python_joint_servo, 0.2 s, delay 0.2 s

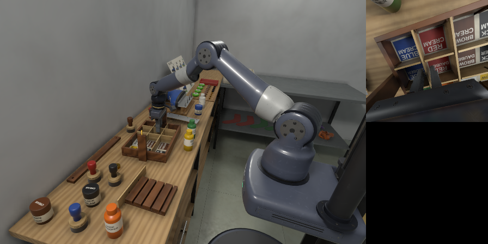R joints 20 69 50 0 61 152, 634 -207 43, 0 -1 -100, -15 99 -1, 18. Torso joints 544. Base. Camera 209 639 564, 29 -84 -45, -94 -35 5
arm.servo_j([0.343, 1.208, 0.870, -0.008, 1.064, 2.652])
arm.gripper.move(0.018)
torso.move(0.544)
base.move(0.000, 0.000, 0.000)

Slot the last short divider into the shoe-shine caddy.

arm.servo_j([0.342, 1.067, 0.865, -0.008, 1.208, 2.652])
